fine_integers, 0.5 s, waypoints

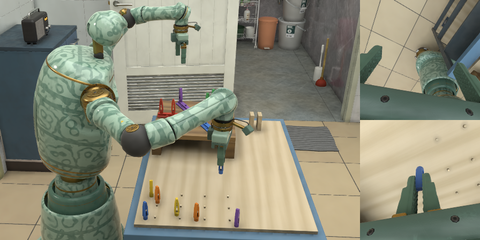R 489 -482 121, 1 0 -100, -47 -89 -1, 9. L 525 298 217, -1 0 -100, 0 -100 0, 110. Base. Camera 98 -1628 864, 19 87 -44, 98 -21 1
48928,-48161,12076,-30467,7517,-134,909,52540,29764,21657,-31386,-25,116,11000,0,0,0

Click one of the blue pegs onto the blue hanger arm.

50680,-29383,17954,-26984,15953,-11,8,52534,29802,21645,-31394,-25,115,11000,1,2,-2
